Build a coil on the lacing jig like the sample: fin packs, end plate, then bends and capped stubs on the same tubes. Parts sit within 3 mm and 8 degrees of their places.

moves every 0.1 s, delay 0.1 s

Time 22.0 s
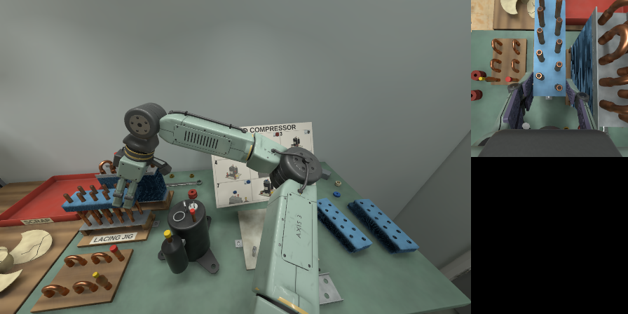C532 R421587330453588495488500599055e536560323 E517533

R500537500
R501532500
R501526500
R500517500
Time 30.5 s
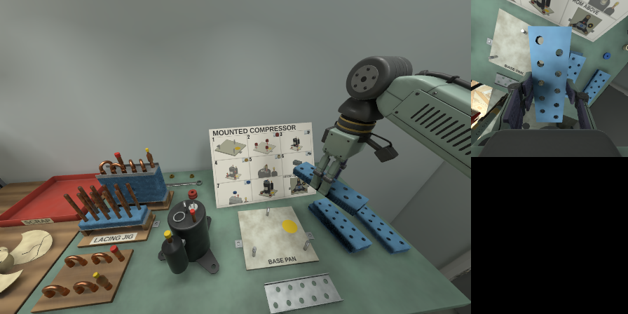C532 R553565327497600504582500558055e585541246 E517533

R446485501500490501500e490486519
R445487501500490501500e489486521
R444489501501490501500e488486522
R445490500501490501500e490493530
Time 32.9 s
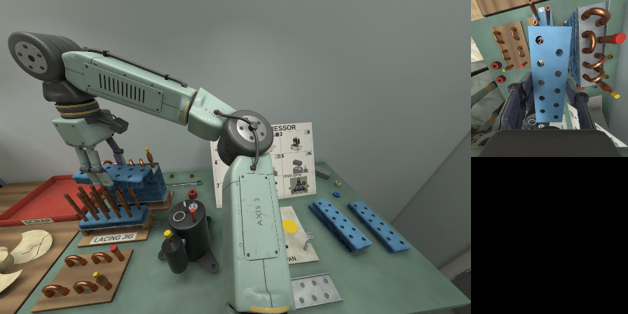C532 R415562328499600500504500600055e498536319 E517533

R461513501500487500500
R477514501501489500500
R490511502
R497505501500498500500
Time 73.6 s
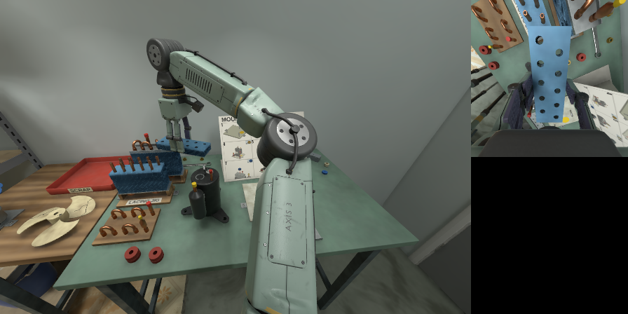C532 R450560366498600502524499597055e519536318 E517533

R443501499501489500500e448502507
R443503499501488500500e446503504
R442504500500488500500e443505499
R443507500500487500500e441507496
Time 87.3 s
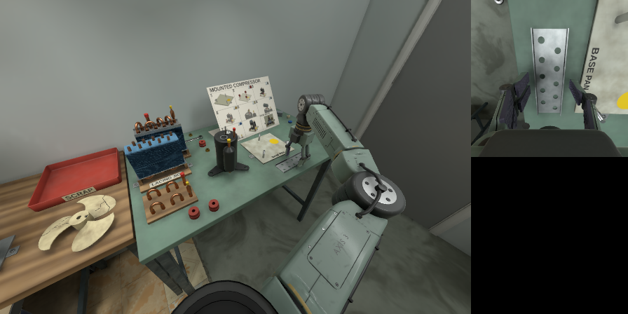C539 R567614386500600499445501583069e568570298 E491539

R500502500
hold
hold
R499489500
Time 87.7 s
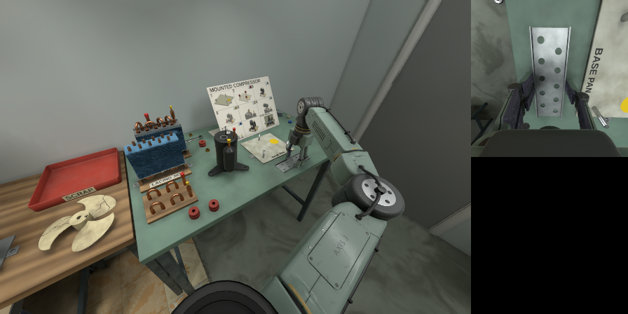C539 R567614386500600499445501583056e568570298 E491539

R498475499500500500494e497484500
R495458496e496476498
R492448493e494467498
R486445490e493462496
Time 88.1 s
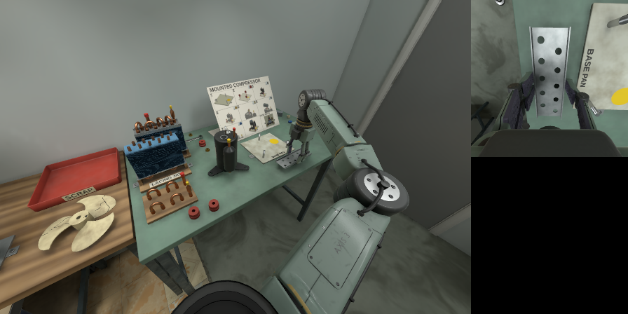C539 R565599384500600499445500583055e567561297 E491539

R480447488e493465494
R475450486e494472494
R471453486500500500500e493476496
R465457486e492478497
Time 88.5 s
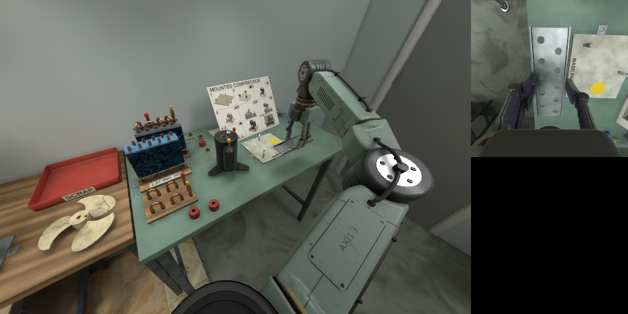C539 R557581380500600500445500583055e564548295 E491539

R460462485e491480498
R455468486e490483500
R451473487e489485502
R448480489e488487505
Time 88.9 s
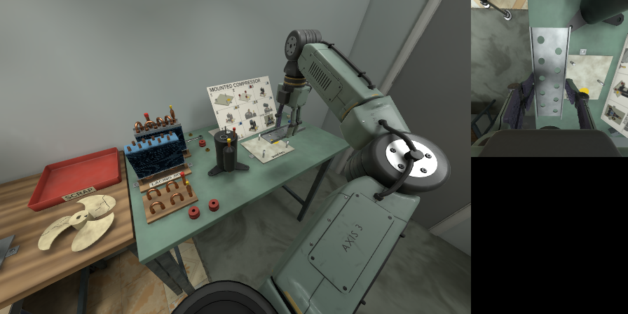C539 R539565374501600500445500583055e560540295 E491539

R445485489500501501500e487489507
R444489491e485491510
R444492492e483492512
R443495493e480491515
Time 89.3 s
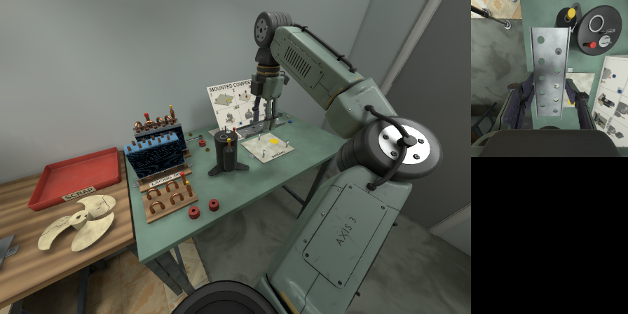C539 R516559369500600500446500584055e554536298 E491539

R443497494e479497518
R443498495e476499521
R443499496e473497520
R443499496500500500500e470494518
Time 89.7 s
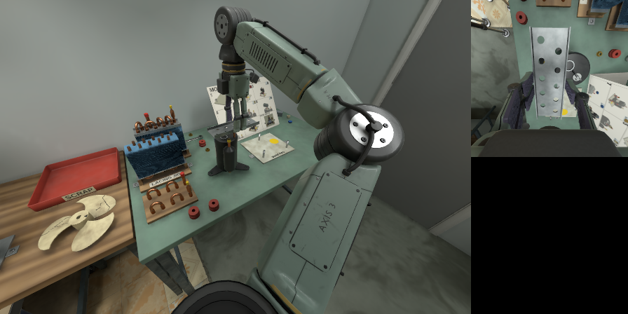C539 R492558367500600500446500584055e544535306 E491539

R442499497e467494518
R443499498e465494517
R443500499e463495516
R444500499e461497515
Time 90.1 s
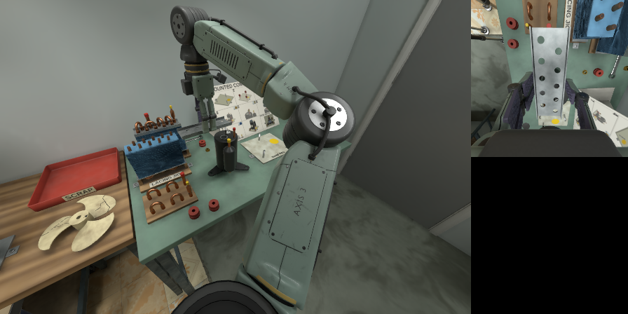C539 R468559366501600499446501584055e529532313 E491539

R443500499e457498514
R442502500e455499513
R444504500e455501511
R444507500e454503510
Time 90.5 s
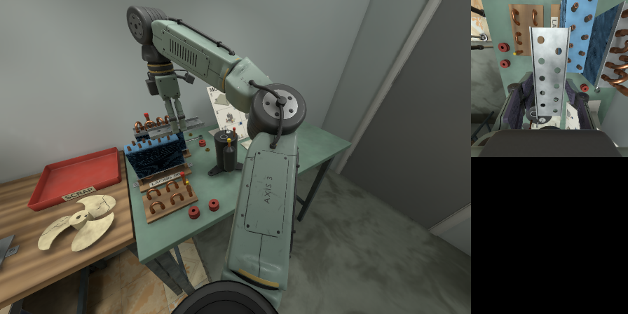C539 R441560366501600499446501584055e510532319 E491539

R449510501e458506507
R463514501500501501500e471507506
R478515501
R492511501
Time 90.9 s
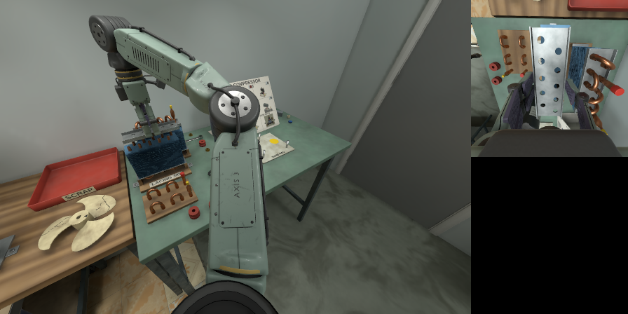C539 R425564366501600499446501584055e497535322 E491539

R498505501
hold
hold
hold
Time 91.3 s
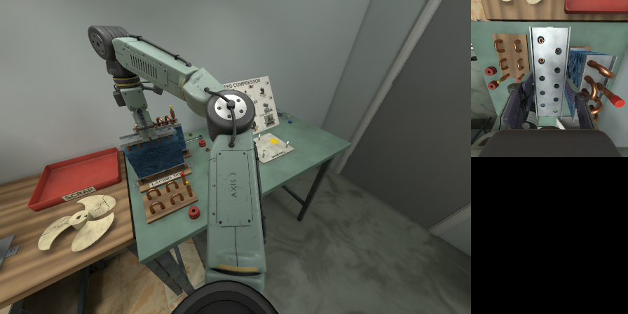C539 R424567366500600499446501584055e496536322 E491539

R501502499
R501505499
R501506500
R500505500
R500505500
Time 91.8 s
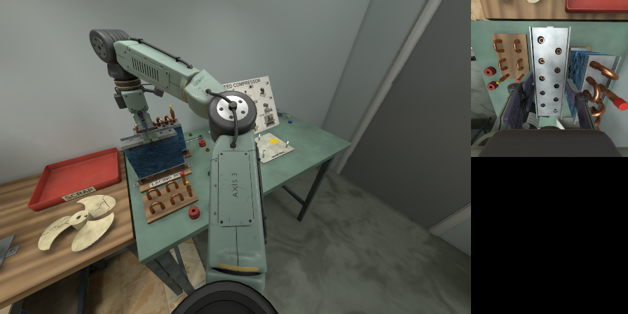C539 R424569366500600499447501584055e498537323 E491539

R500505500
R500506500
R500507500
R500506500
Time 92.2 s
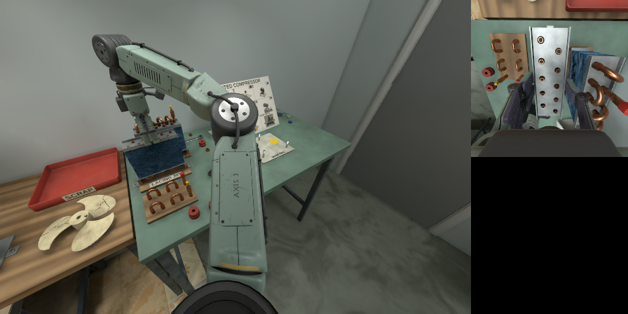C539 R424571366500600499446501584055e499538323 E491539

R500503500
hold
hold
R500500500500500499510
hold
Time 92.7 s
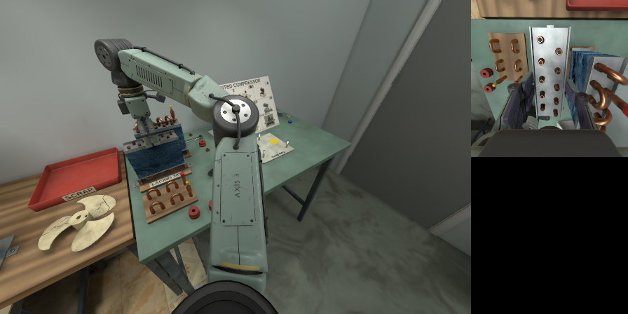C539 R424573366500600499447501584055e499539324 E491539

R500499500
R501497500
R501491499e501493495
R503486496500500500460
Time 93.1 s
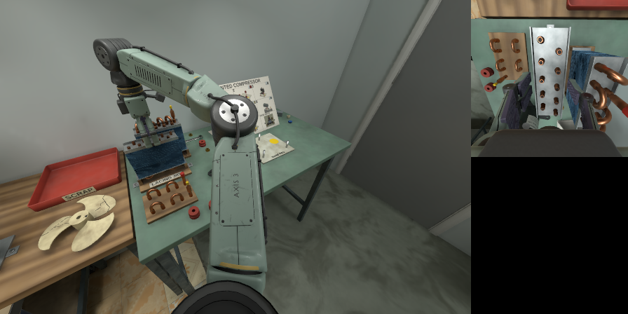C539 R424572366501600499446501584066e498537323 E491539

R510485485500500500460
R519488474501500500460
R526494465501500500465
R528501462e541504496
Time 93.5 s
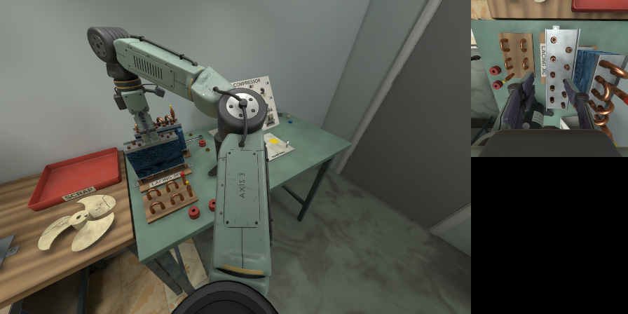C539 R430566358501600501447500585047e509534320 E491539

R523514467e537513500
R517528476e530516501
R512543483e525519502
R509550488e520522504
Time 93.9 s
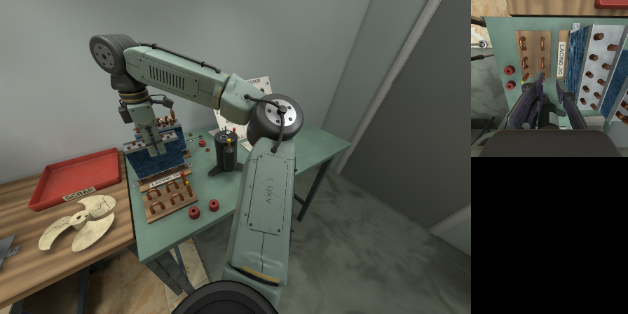C539 R439577345501600501446499584024e522539320 E491539

R505544493e514520505
R502532497e508515504
R500518499e504508502
R500507500
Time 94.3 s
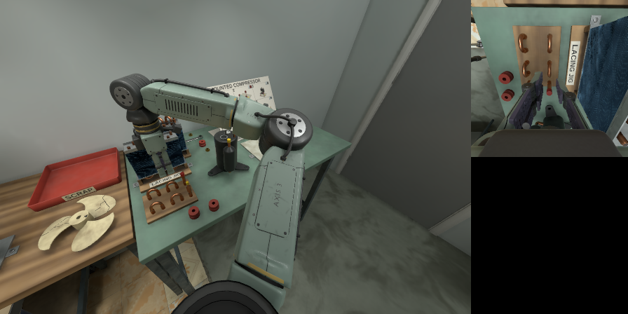C539 R440591343501600500447500585024e526546322 E491539

hold
hold
hold
R500509500500501501500
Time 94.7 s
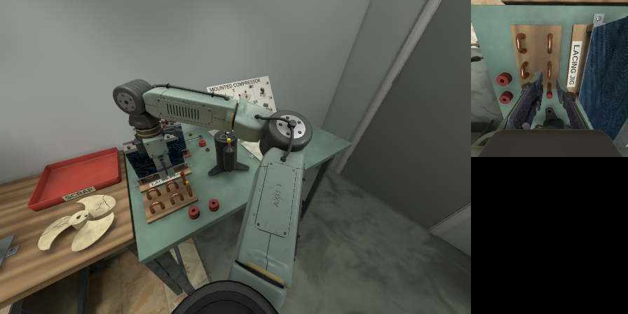C539 R440592343501600500447500585024e526546322 E491539

R500518500
R500524501
R500524500
R500520500e503508502
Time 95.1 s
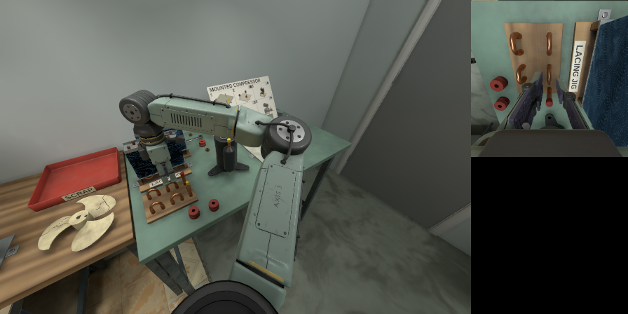C539 R440600344500600500447500585024e528551323 E491539

R500515500500500500484e502504501
R500509500
R500505500
R500502500
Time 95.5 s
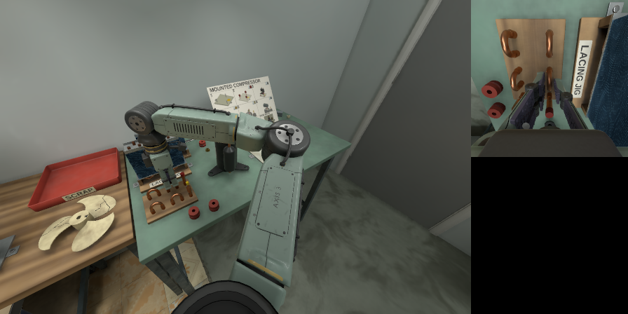C539 R440605344500600500447500585009e528552323 E491539

hold
R500501500500500501497
hold
hold
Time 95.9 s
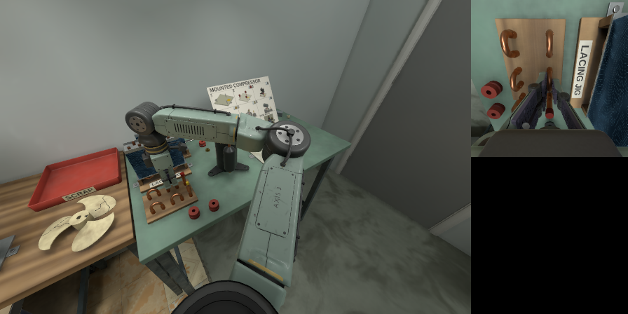C539 R440605344499600500447499585009e528553323 E491539

R500491500
R500480500500498500500
R499464501500494500500e495484496
R499453503500490499500e492480495
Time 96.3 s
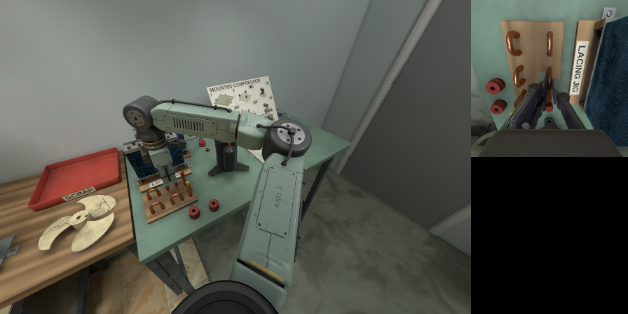C539 R440597344499600500444499583008e528550323 E491539

R499446505500486500500e489480496
R500446508500483500500e487482497
R499450511500482500500e484484498
R498458515500481499500e482488500
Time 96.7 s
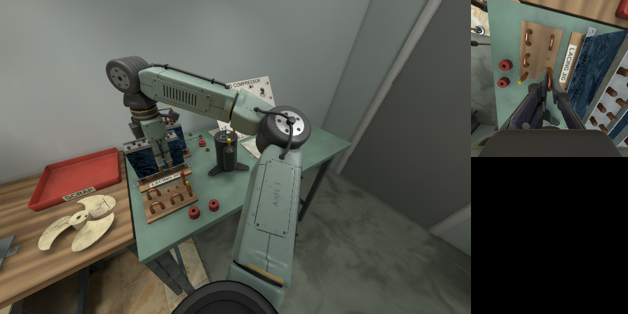C539 R440575347499600500427499568008e522542321 E491539

R498464519500480499500e480491502
R498471522500480500500e481494502
R498480525500481500500e481497503
R498485528501481500500e479498504
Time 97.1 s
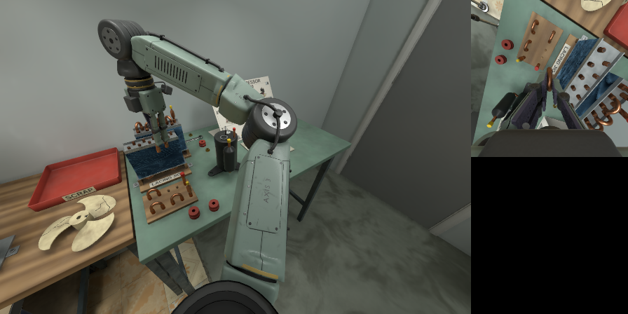C539 R439562356499600499411500545008e514539322 E491539

R497489529501481500500e479499503
R497492530501480500500e479498502
R497495529501480500500e480497501
R498498528502481500500e481498502
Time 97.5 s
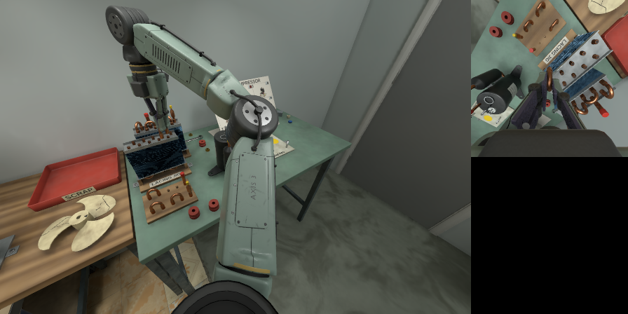C539 R438558368499600499402499517008e505538323 E491539

R498503521501483500500e486501501
R499507514500485499500e490502502
R499507508500491499500
hold
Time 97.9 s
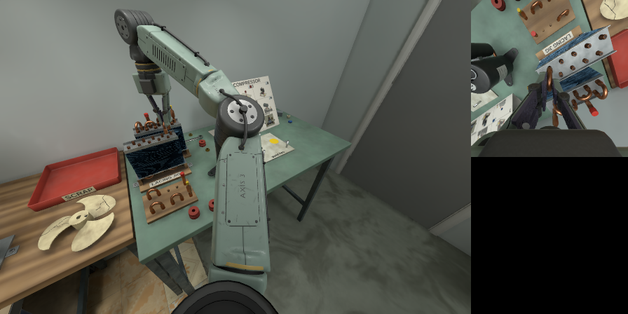C539 R438560375500600499400500497008e500539324 E491539

R500502501
hold
hold
hold
R500503500501500500500
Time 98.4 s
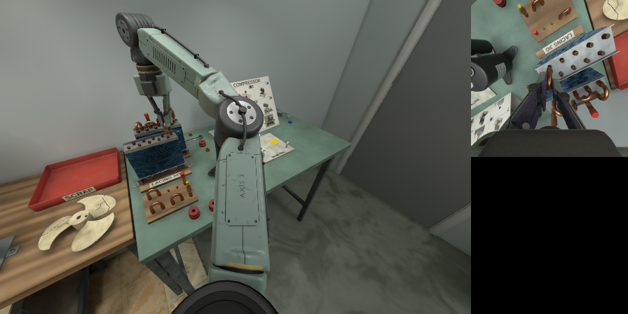C539 R437561375500600500400500497008e500539324 E491539

R500505499
R500506500
R500505500
R500505500
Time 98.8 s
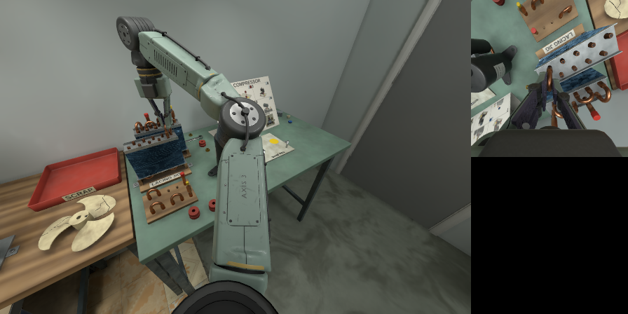C539 R438563375500600500400500497008e502540324 E491539

R500505500
R500506500
R500507500
R500506500
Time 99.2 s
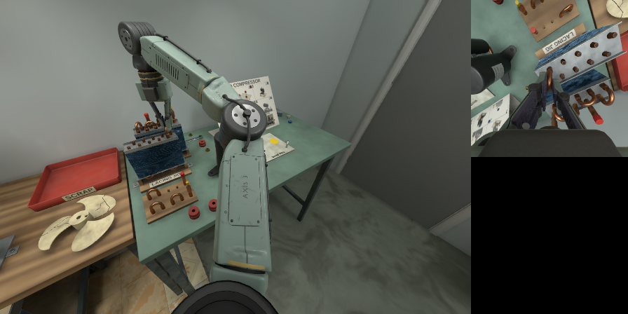C539 R438565375500600500400500497008e503542325 E491539

R500503500
hold
hold
R500500500500499501506
hold
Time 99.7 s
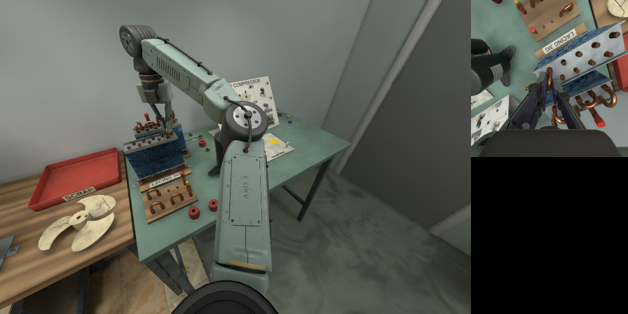C539 R437566375500600500400500496009e503542325 E491539

R500499500500500500500
R500497500
R500491499500502500500
R499485499500505500509
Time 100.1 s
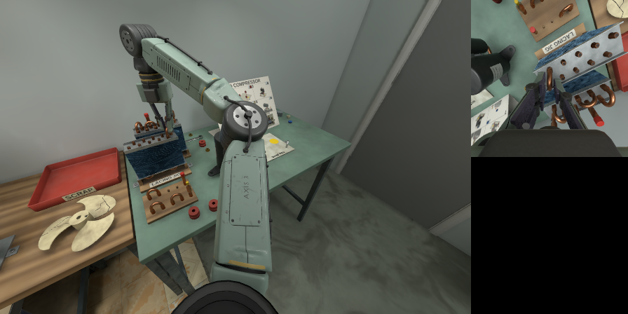C539 R438564375500600500400500497015e503542325 E491539

R498486496500511500500e495490495
R497492492500516500500e500491496
R497497488500518500500e505494497
R496499484500519500500
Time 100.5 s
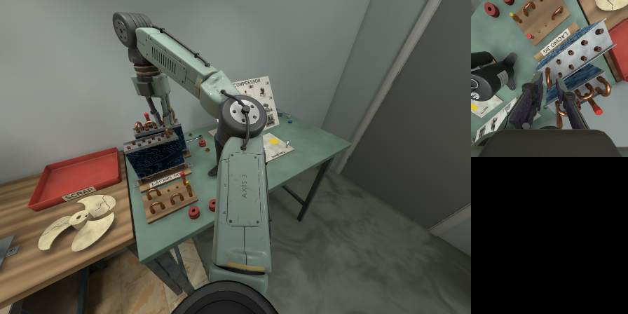C539 R436560372500600500402500517024e502538323 E491539

R495500480500519500500
R493500476500520500500
R492503472500519500500
R491507468499519500500e511496496
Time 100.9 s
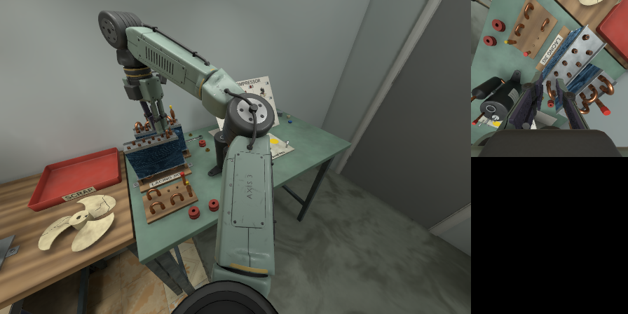C539 R434561362500600501410500544024e506537323 E491539

R491515465499519500500e513497496
R490522463499519500500e513500498
R490530464499519500500e513504500
R490538464499519500500e512506501
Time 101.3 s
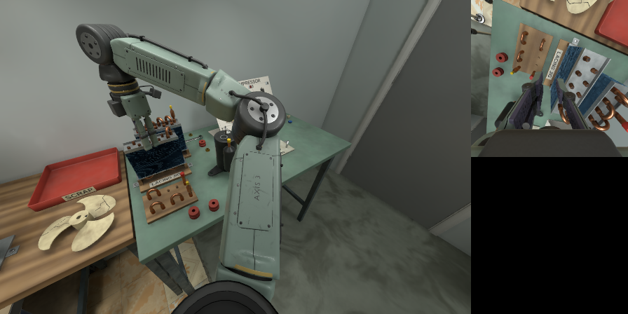C539 R430570347500600501426500567024e511537321 E491539

R491544468500518500500e510508502
R493545474500517501500e507517507
R495538483499513501500e504523510
R497528492499509501500e502521509
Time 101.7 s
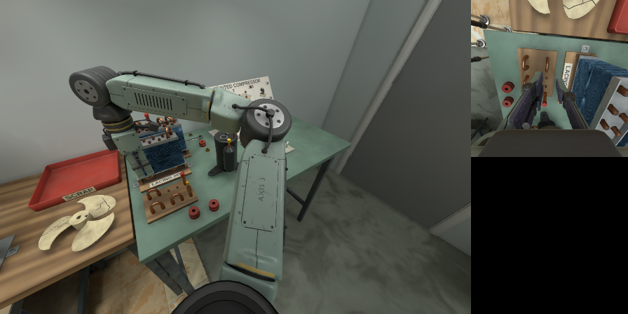C539 R427587336500600501444499583024e515543324 E491539

R499516497e499511505
R500507499e501503501
hold
hold
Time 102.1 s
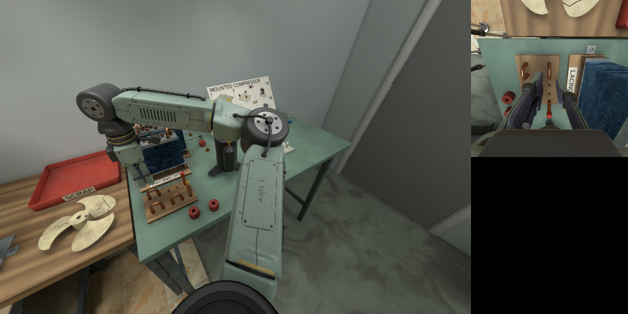C539 R426592335500600500447500585024e515545325 E491539

hold
hold
R500509501
R500518501
R500524501499501499500
